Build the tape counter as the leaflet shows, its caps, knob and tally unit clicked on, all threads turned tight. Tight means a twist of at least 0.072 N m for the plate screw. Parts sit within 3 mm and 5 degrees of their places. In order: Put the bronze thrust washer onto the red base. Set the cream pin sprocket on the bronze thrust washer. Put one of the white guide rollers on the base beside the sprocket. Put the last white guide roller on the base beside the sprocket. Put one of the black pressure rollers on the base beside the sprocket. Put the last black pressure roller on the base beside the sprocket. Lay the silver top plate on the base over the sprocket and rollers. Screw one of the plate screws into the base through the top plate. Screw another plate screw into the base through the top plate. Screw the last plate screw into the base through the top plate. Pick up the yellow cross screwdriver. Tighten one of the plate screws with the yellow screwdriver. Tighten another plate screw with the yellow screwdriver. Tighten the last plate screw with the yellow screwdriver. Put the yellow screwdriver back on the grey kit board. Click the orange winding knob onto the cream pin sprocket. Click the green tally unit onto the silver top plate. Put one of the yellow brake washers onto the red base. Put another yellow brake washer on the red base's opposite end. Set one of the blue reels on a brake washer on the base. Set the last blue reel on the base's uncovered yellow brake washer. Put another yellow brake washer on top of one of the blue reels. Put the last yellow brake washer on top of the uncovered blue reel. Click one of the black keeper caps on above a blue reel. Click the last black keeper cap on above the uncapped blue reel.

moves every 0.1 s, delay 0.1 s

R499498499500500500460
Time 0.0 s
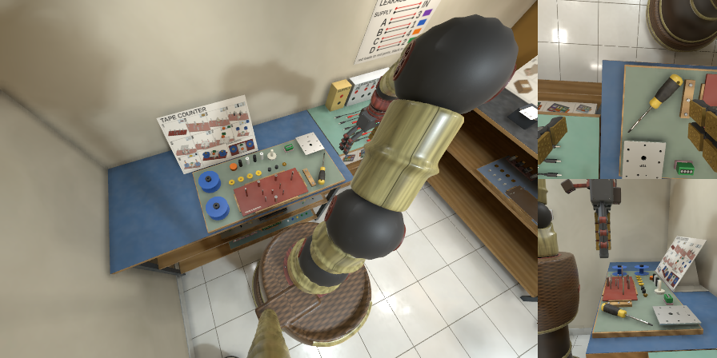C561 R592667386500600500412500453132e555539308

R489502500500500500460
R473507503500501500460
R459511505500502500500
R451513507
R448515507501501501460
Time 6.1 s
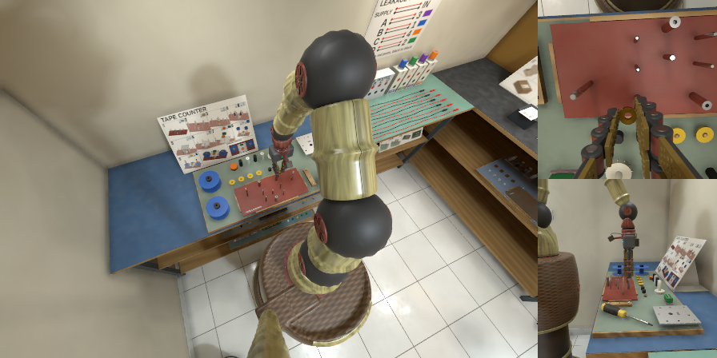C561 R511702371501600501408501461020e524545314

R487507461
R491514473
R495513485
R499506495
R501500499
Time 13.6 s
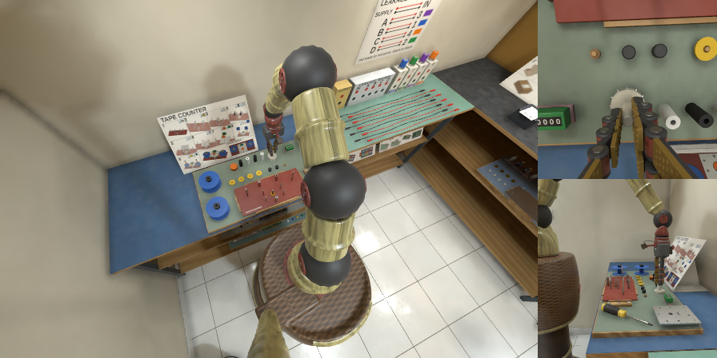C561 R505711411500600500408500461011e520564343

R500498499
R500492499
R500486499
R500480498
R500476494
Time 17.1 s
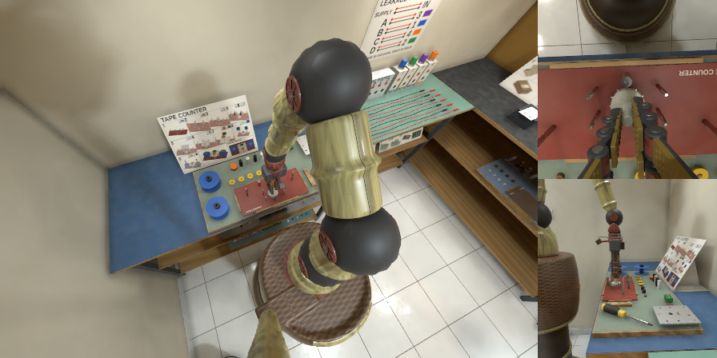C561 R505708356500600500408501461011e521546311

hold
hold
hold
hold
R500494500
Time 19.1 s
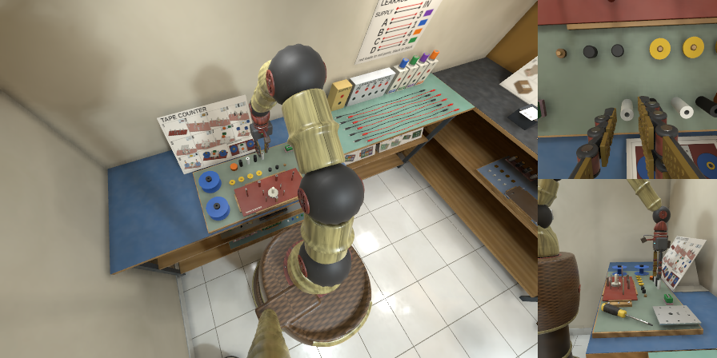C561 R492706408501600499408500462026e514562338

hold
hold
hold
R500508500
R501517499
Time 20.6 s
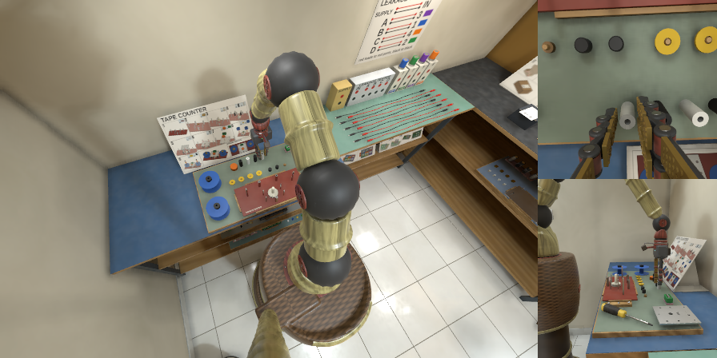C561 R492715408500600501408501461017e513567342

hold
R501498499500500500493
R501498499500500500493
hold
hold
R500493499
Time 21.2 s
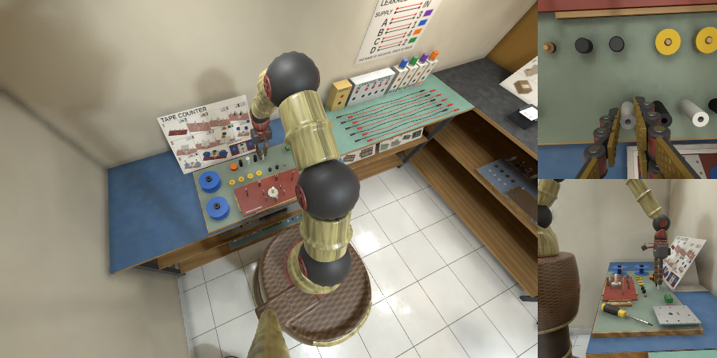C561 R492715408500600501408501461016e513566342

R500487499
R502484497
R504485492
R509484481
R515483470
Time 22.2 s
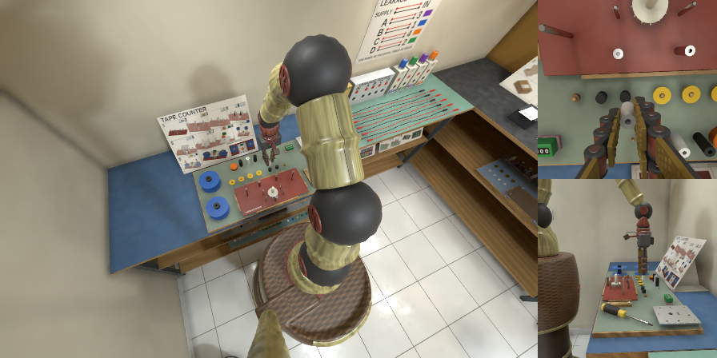C561 R503700386500600502408501461016e522548320

R521486459
R519489461
R517494465
R513503474e503496494
R509510484
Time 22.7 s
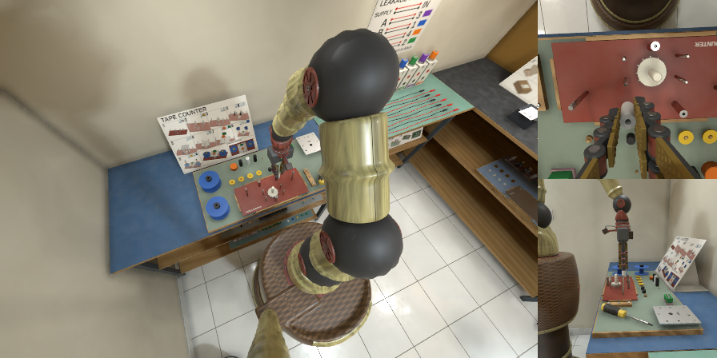C561 R513695366500600502408501462016e527541307

R504508493499500499500
hold
hold
R501498498
hold
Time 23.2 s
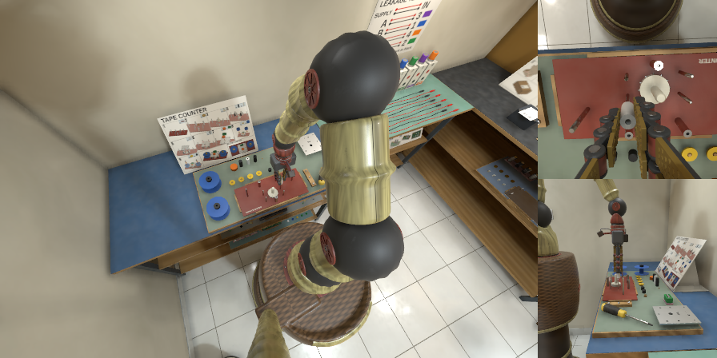C561 R514699363501600500408501462016e527542307

hold
R501499500
R501500500
hold
hold
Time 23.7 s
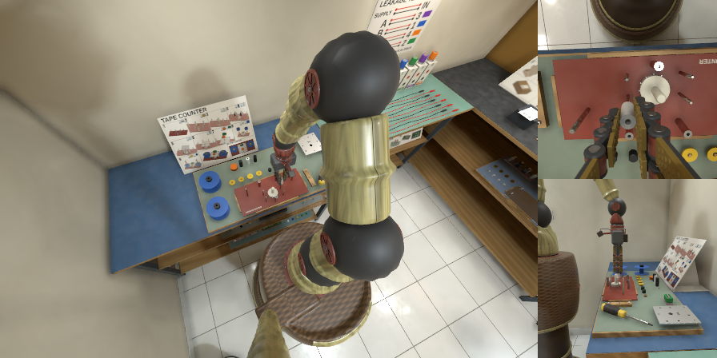C561 R514699363501600500408501462016e527542308

hold
R501500499500500501500
R502503498
R502505498500500501500
R501506499
R501510500
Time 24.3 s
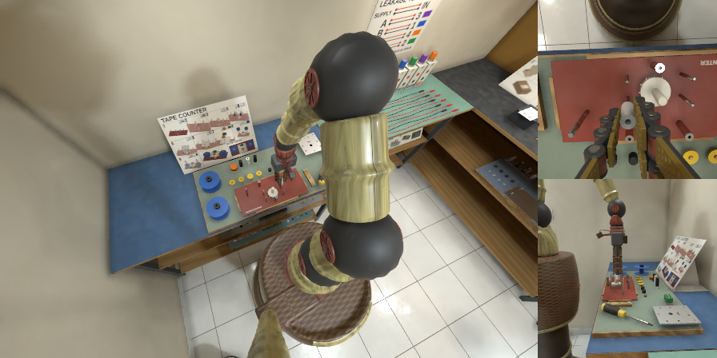C561 R515701363500600500408500462016e527543310

R501516499
R501520499
R501520499
R501516499
R501510499
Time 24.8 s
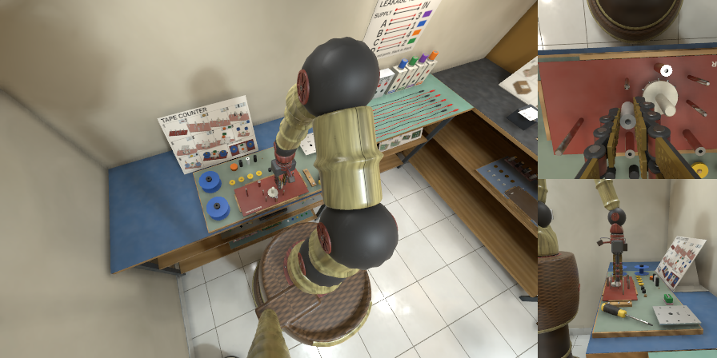C561 R515711362500600500408500462016e525549318

R501504499
hold
hold
R501499499500500500511
hold
hold
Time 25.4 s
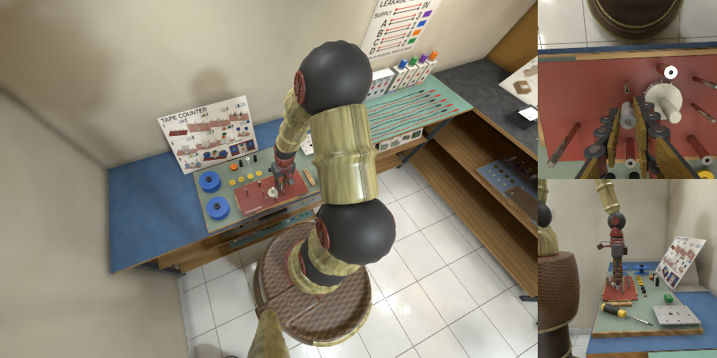C561 R515714363500600500408500462016e525550319

hold
hold
hold
R500497499
R500491499
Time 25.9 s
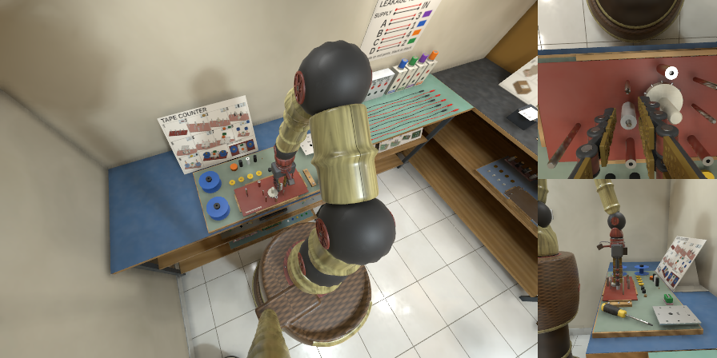C561 R515714363500600500408500462027e525550319

R500483500
R499478501
R497476503
R487477512
R475480523
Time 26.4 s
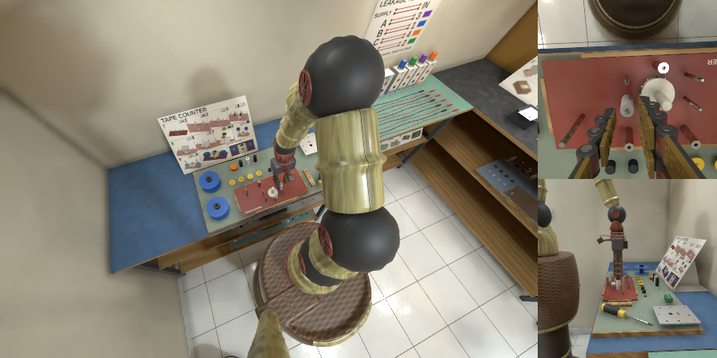C561 R513704364500600501408500462027e525545312

R467489531
R464497533
R464502534
R464503533
R464503533
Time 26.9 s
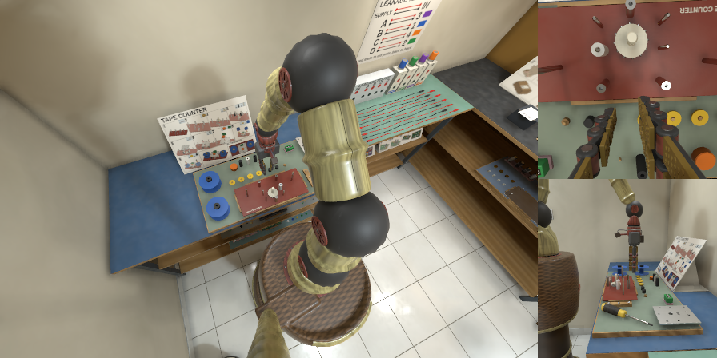C561 R495701381501600500408500462027e516550322

R464503533
R466505533
R468507531
R476510522
R485510514
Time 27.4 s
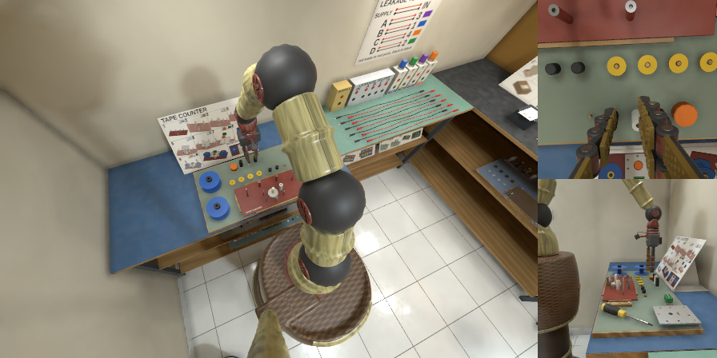C561 R476705398501600500408500462027e506560333

R495505506
R500500501
R502498498501500500500
hold
R501499500
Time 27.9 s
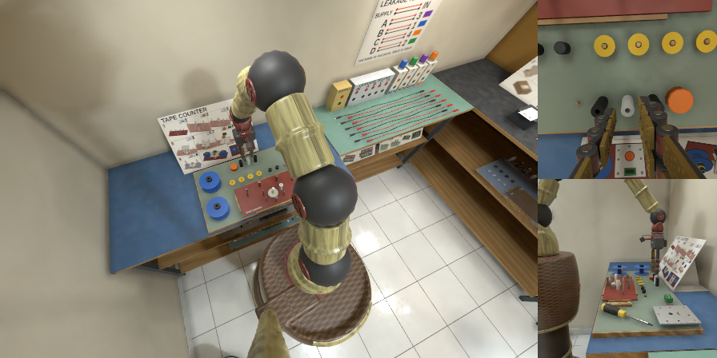C561 R473707401500600500408501462027e504562335

hold
hold
hold
hold
hold
R501508500
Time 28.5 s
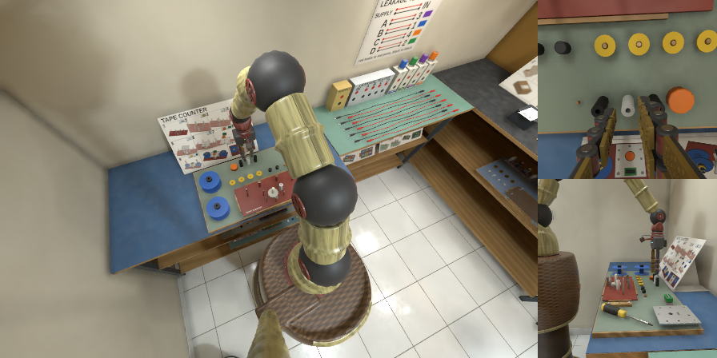C561 R473707401500600501408501462027e505562335

R501517500
R502519500
R501513501
R501506499
hold
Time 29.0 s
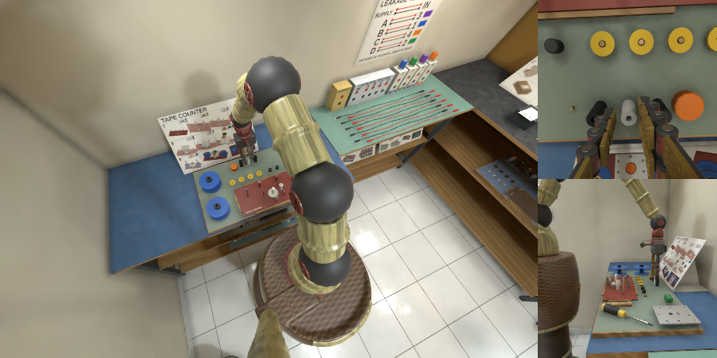C561 R474715401501600500408501462027e503567338

hold
R501498499500500501484
R501499500
hold
hold
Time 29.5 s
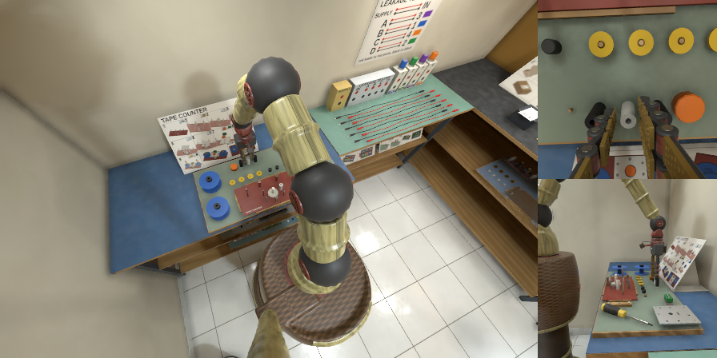C561 R473715401500600500408500462027e503567339

hold
hold
hold
hold
hold
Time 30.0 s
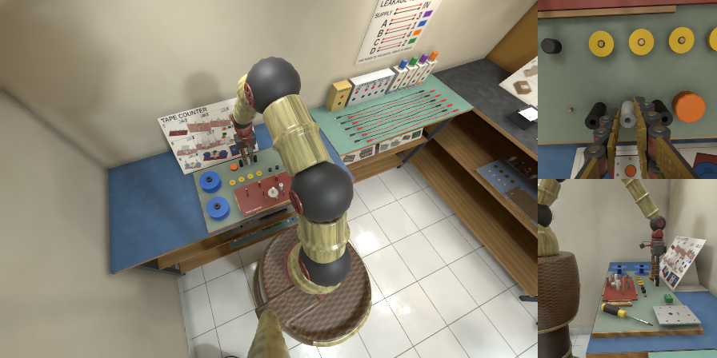C561 R473715401500600500408500462016e503567339

R501498499500500500493
hold
hold
hold
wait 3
R501499500500500500504
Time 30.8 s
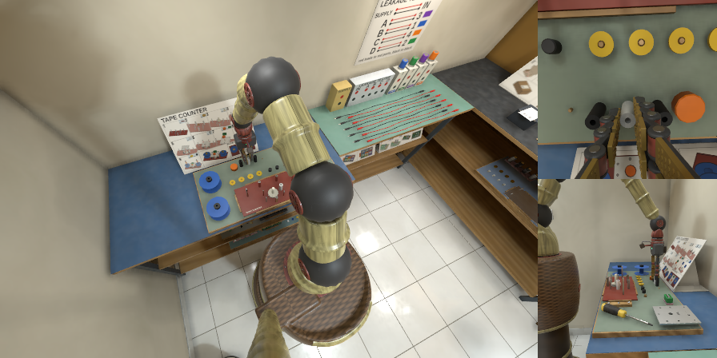C561 R473715401500600500408500462015e503567338

hold
hold
R501492499
R501485498
R503482493
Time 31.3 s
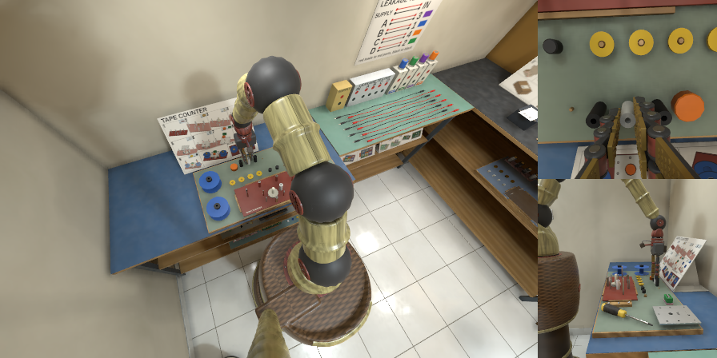C561 R474712401500600500408500462015e504565337

R507483485
R513482473
R518481461
R521481453
R522481451
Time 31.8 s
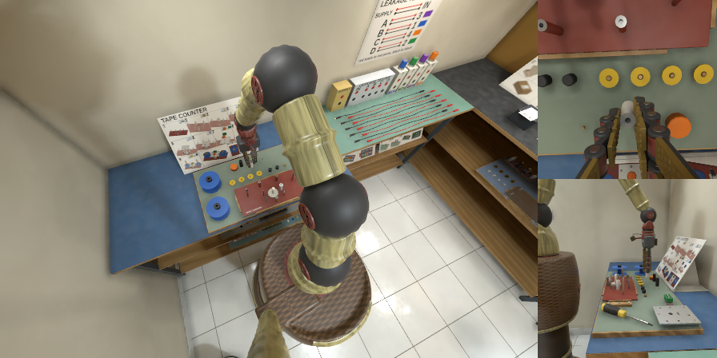C561 R481703385499600501408500462015e510553324

R522482451
R522483452
R521486454
R519491457
R515501468
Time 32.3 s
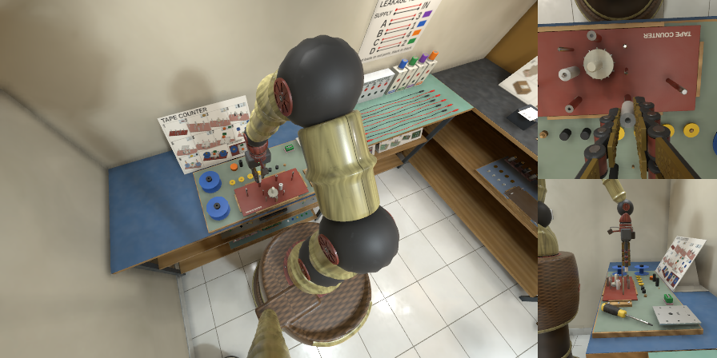C561 R492696360499600501408500462015e519542305

R510509479
R505508490
hold
hold
hold
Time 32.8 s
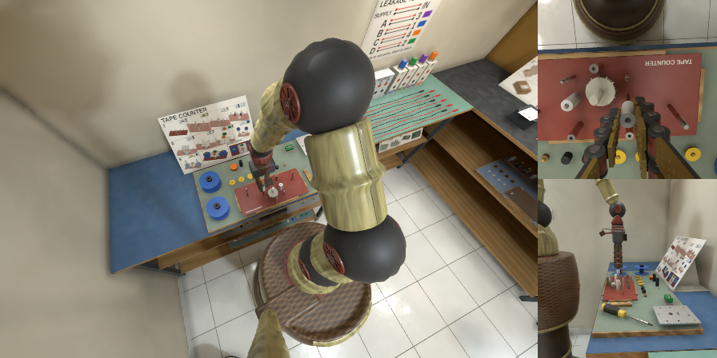C561 R494699354500600500408500462015e519542304

hold
hold
R501501500500500499500
R501504499
R501505499500500499500
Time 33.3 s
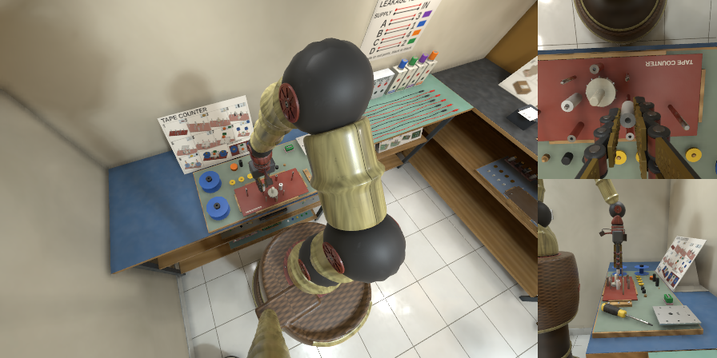C561 R494700354501600500408501462015e518543305

R501506500
R501511500
R502517499
R502520499
R502519499
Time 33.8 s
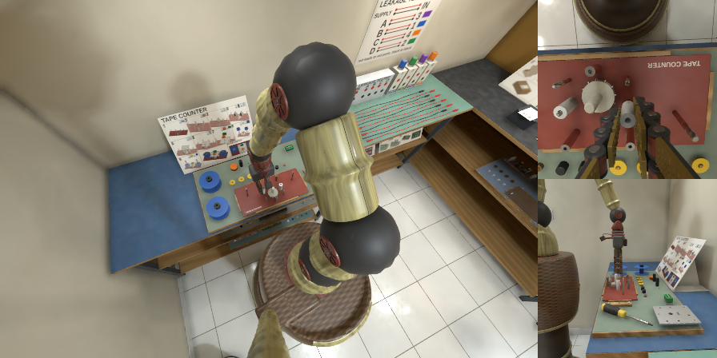C561 R494708355502600500408501462015e515547311

R501514499
R501509499
R502504499
hold
hold
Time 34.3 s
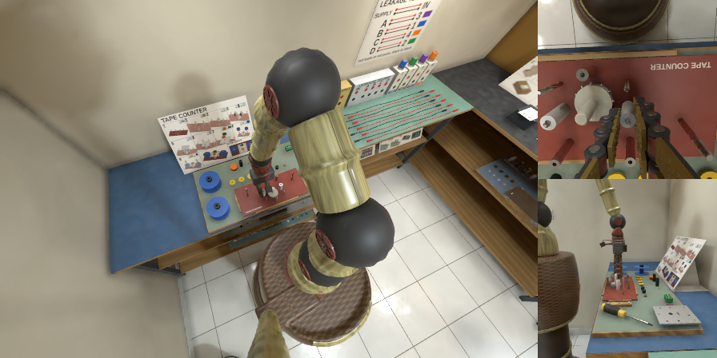C561 R494713354501600500408501462015e514550314

R501499499500500500511
hold
hold
R502498500
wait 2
R501497500
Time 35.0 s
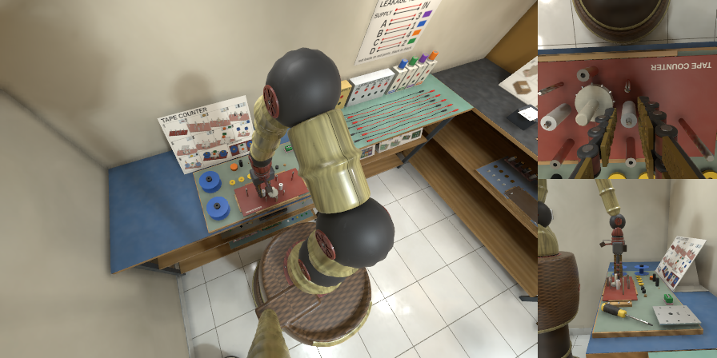C561 R494713354501600500408501462027e513550314

R501491499
R500483500
R499479505
R498480511
R495485527
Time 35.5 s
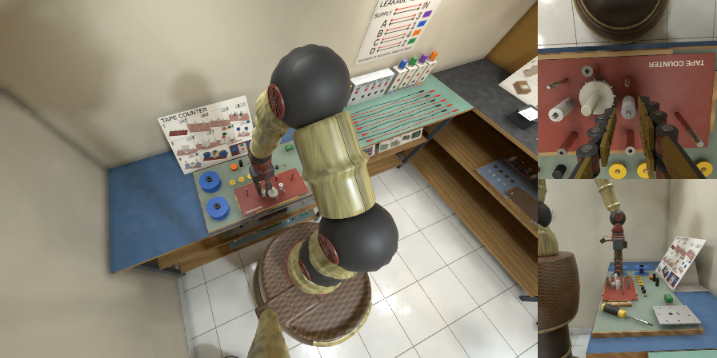C561 R494706356501600500408501462027e516546310

R492491542
R490497550
R489500552500500501500
R490501551
R490501550
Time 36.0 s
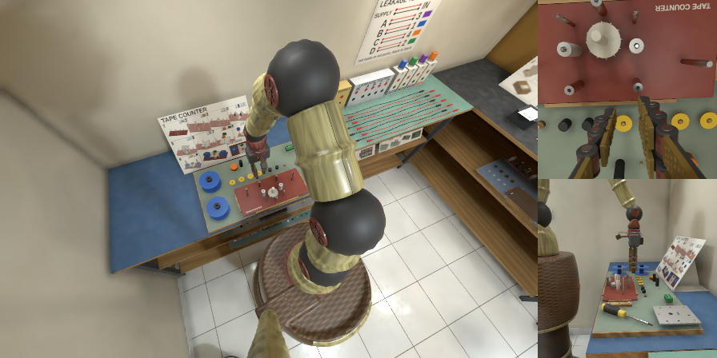C561 R488704380501600499408501462027e513552324

R490502548
R490503546
R493505536502500501500
R495505524
R498502511
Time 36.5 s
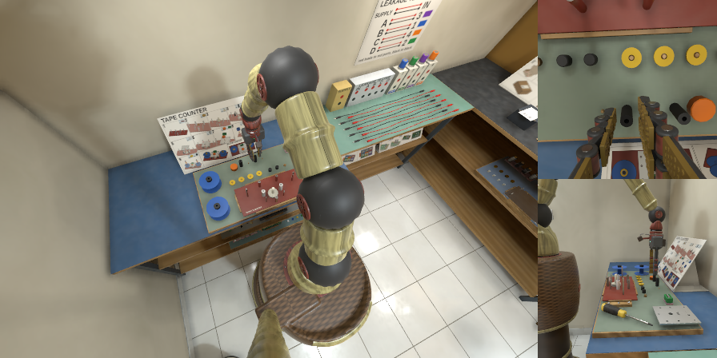C561 R483707403500600500408500462027e510562336

hold
R501498499
hold
hold
hold
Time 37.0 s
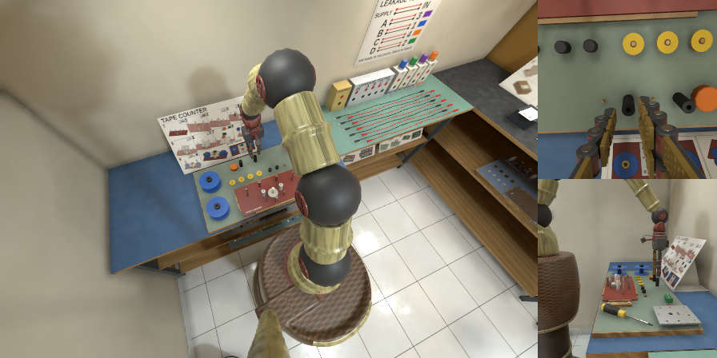C561 R482707405500600501408500462027e509562337

hold
hold
hold
R500508499
R500517499
R500519499
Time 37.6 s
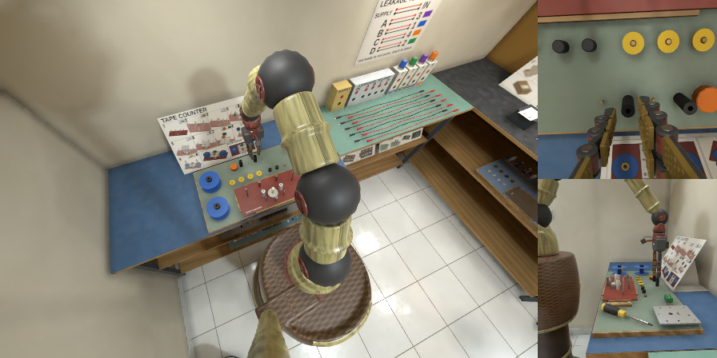C561 R482711405500600501408500462027e508565339

R501514499
R501507499
hold
hold
R501498499500500500484
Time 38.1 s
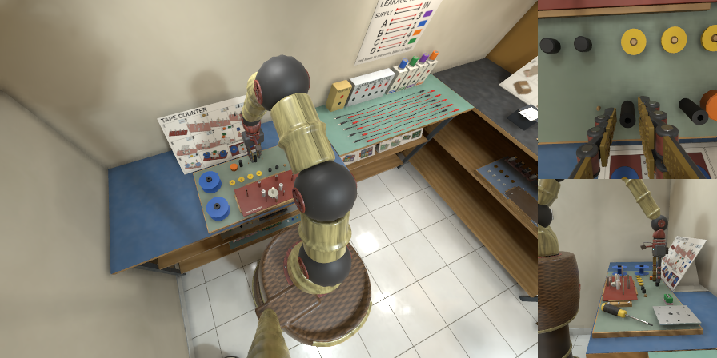C561 R482715405500600501408500462027e508567340

hold
hold
hold
hold
hold
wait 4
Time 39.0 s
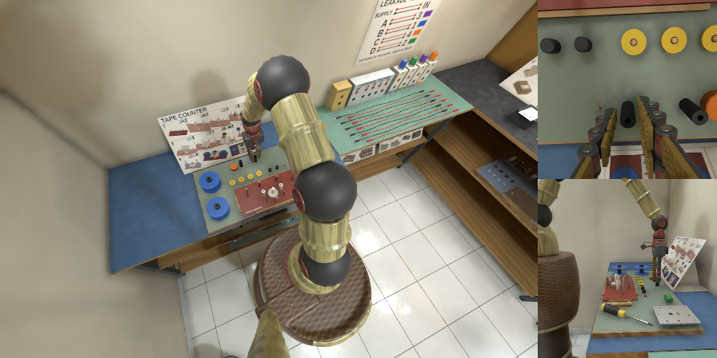C561 R482715405500600501408500462019e508567340

hold
hold
R501498499500500500493
hold
hold
hold
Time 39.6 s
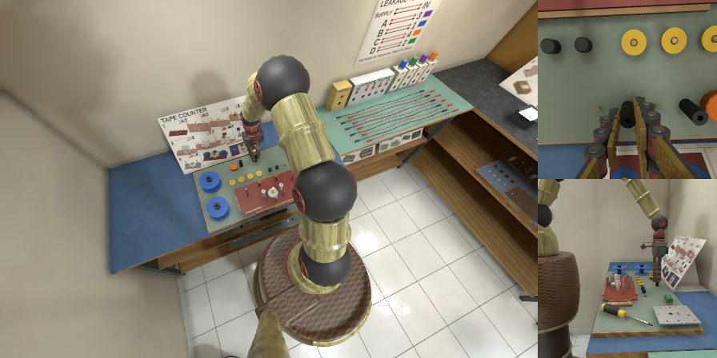C561 R482715405500600501408500462016e508567340

hold
R500499499500500500504
hold
hold
R501492500
R501485499
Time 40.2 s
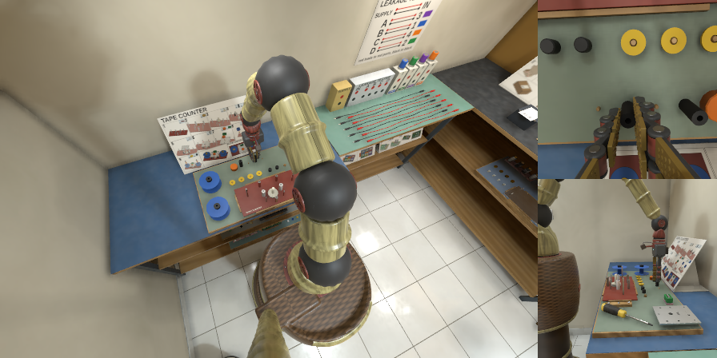C561 R482715405500600500408501462015e508567340

R502480496
R503478490
R506477476
R510478462
R513482452
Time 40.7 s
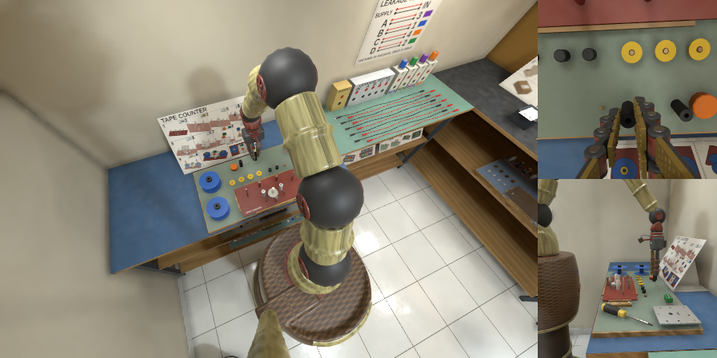C561 R484705397500600501408500462016e512556329

R513486448
R513490447
R513490448
R514490448
R514490448
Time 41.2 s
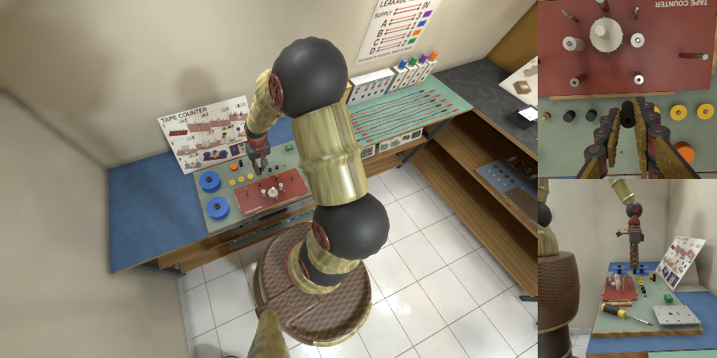C561 R491698370500600502408501462016e518545310

R513492450
R513496454
R510503466
R506509478
R503507490
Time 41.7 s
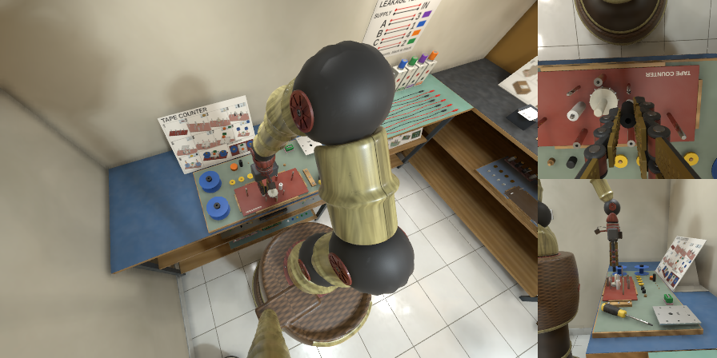C561 R497698348500600501408501462016e521540299

R502502496
hold
R502498499500500500500
hold
R502500500
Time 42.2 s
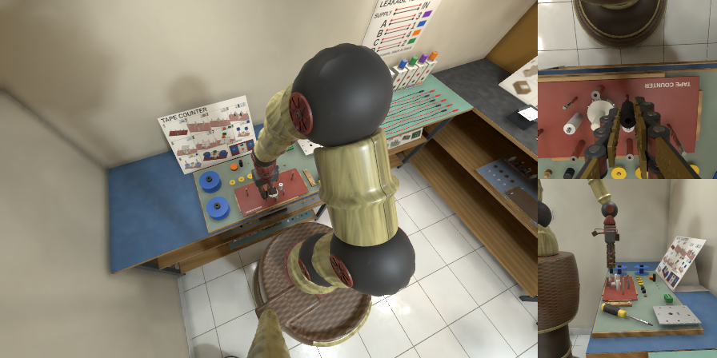C561 R497699346500600500408501462016e521540298

R502503500500500501500
R501505500
R501506499
R501511499
R501517499
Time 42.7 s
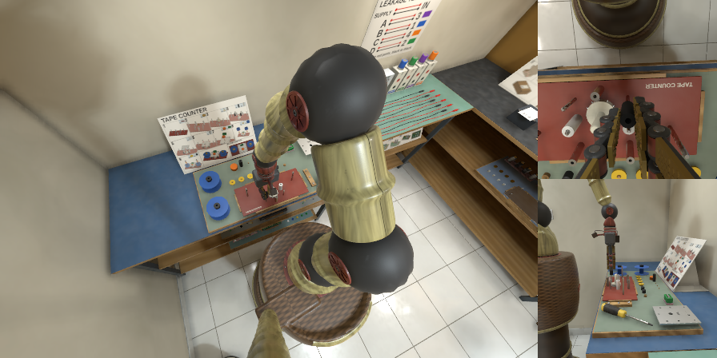C561 R497702346500600500408500462016e520542302

R501520499
R502519499
R502514499
R501509499
R501504499
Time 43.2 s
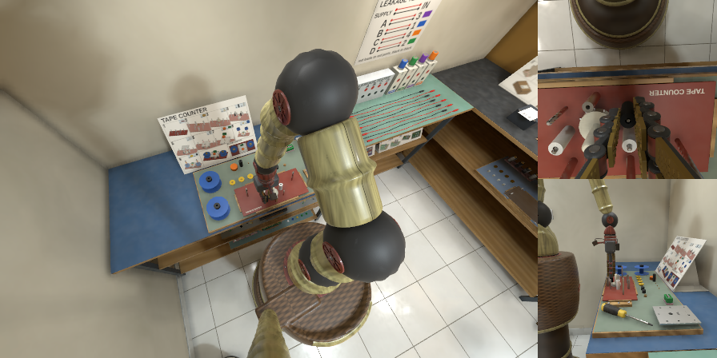C561 R498712346500600500408500462016e516548309

hold
hold
hold
R501499499500500500511
hold
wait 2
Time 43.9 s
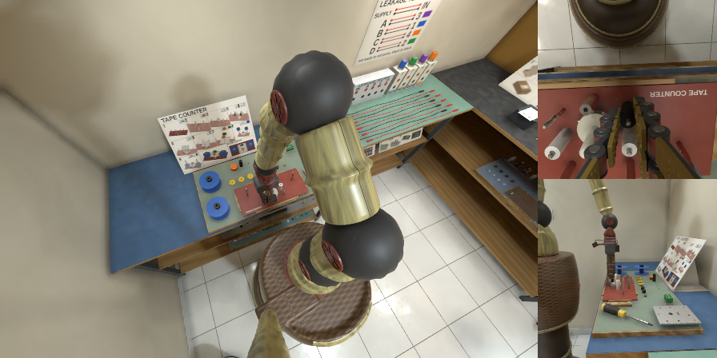C561 R498713346500600500408500462018e516548309

R501498500
hold
R501494500
R501487500
R500481501
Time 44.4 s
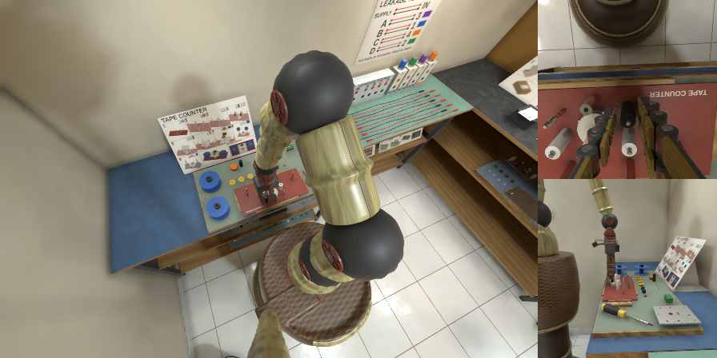C561 R498712346500600500408500462027e517547307

R498479505
R491482515
R482488529
R476494539
R473498543
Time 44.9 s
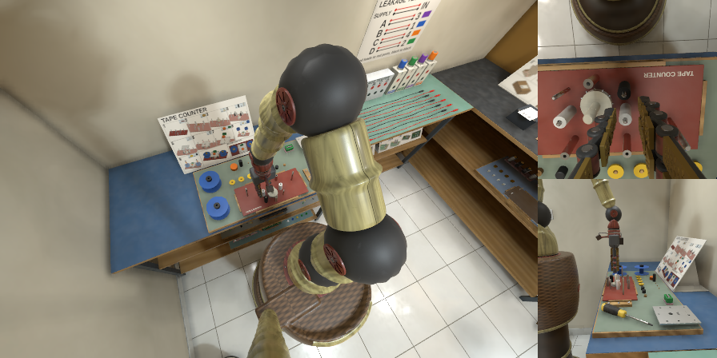C561 R491704355500600500408500462027e515546310

R473499543
R474500542
R473500543
R473501543
R474501543
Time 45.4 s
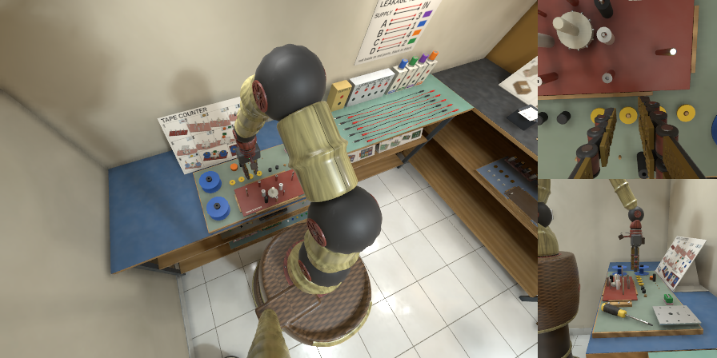C561 R476704379500600500408500462027e506554323

R475502541
R478503535
R485505525
R492504514
R498501505
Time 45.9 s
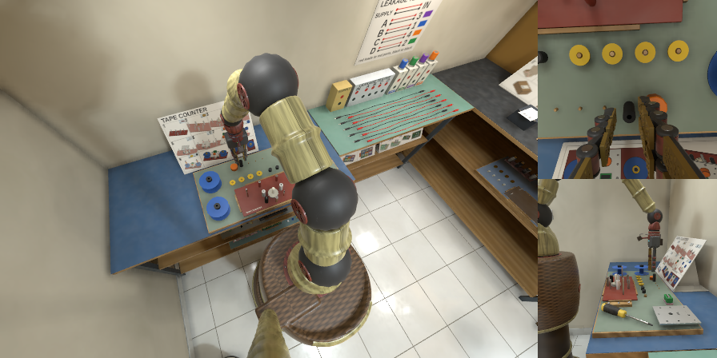C561 R465707396500600500408500462027e501563333

hold
hold
hold
hold
R501508500
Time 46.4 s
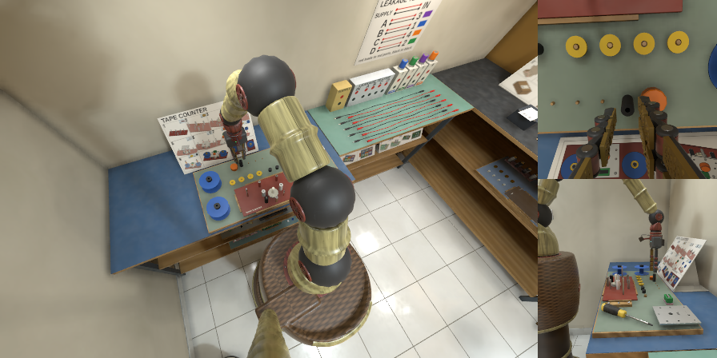C561 R464707397500600500408500462027e500563333

R501517499
R502519499
R501514500
R501506499
hold
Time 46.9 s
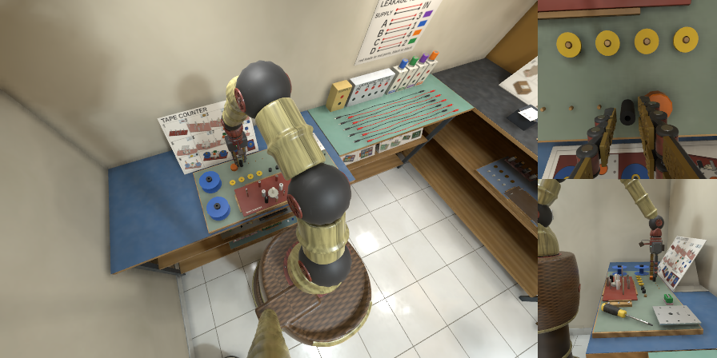C561 R464715397500600500408500462027e499568336

hold
R501499500500500500484
R501499500
hold
hold
